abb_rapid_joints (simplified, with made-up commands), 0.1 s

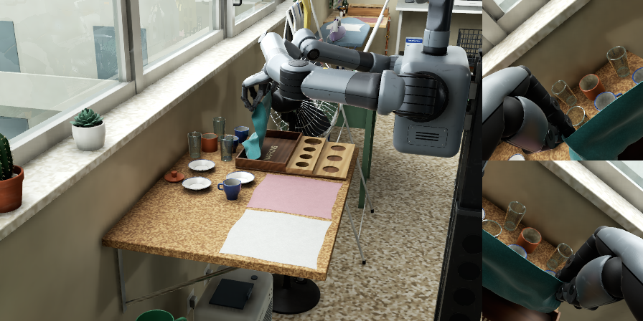R joints 15 70 -7 117 60 -69 33, 583 -345 207, 4 8 -100, 100 5 5, 0, tips 13 46 123, 24 49 125, 6 55 125, -13 48 121. L joints 91 16 -68 68 -127 75 -109, 594 -184 209, 5 -8 -100, -100 6 -5, 0, tips 7 -48 120, 23 -38 120, 6 -58 128, -13 -47 121. Torso joints 737. Base. Camera 91 1618 794, 27 -88 -39, -96 -29 0
T_ROB_R: MoveAbsJ [15.3,70.3,-7.3,117.2,59.7,-69.1,33.0], v10, fine, tool0;
T_ROB_R: g_MoveTo 0.0;
T_ROB_R: Set_thumb [12.5,45.7,123.0];
T_ROB_R: Set_index [23.7,49.4,124.6];
T_ROB_R: Set_middle [5.6,55.2,125.3];
T_ROB_R: Set_ring [-12.6,47.6,121.1];
T_ROB_L: MoveAbsJ [90.9,16.1,-68.0,67.9,-126.8,75.5,-109.5], v10, fine, tool0;
T_ROB_L: g_MoveTo 0.0;
T_ROB_L: Set_thumb [6.8,-48.0,120.4];
T_ROB_L: Set_index [22.7,-37.9,119.8];
T_ROB_L: Set_middle [5.6,-57.7,128.1];
T_ROB_L: Set_ring [-12.6,-47.4,121.3];
Set_torso [736.9];
Set_base [0.0,0.0,0.0];

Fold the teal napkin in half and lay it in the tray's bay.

T_ROB_R: MoveAbsJ [10.4,70.4,-4.9,119.9,58.5,-67.4,33.6], v200, fine, tool0;
T_ROB_R: Set_thumb [21.8,78.2,105.8];
T_ROB_R: Set_index [21.9,30.2,115.3];
T_ROB_R: Set_middle [5.6,41.3,119.0];
T_ROB_R: Set_ring [-13.1,47.8,121.0];
T_ROB_L: MoveAbsJ [90.3,17.1,-69.5,72.6,-128.5,76.0,-105.4], v200, fine, tool0;
T_ROB_L: Set_thumb [20.7,-74.6,106.5];
T_ROB_L: Set_index [21.7,-28.7,114.6];
T_ROB_L: Set_middle [5.6,-39.3,119.3];
T_ROB_L: Set_ring [-12.2,-48.1,121.3];
